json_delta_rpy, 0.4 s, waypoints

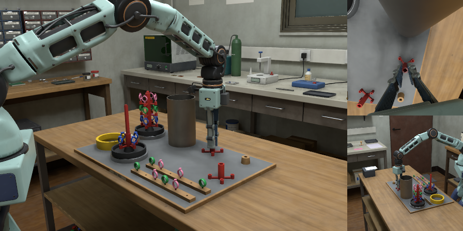R 637 205 52, 0 0 -100, 66 75 0, 17. Base. Camera 215 -782 429, 27 93 -26, 96 -29 -3

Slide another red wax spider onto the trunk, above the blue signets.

{"arm": {"position": {"x": -100.3, "y": 24.7, "z": 93.6}, "rotation": {"roll": 0.2, "pitch": -0.2, "yaw": -16.2}}, "base": {"forward": -0.1, "left": 0.0, "turn_left": 0.0}}
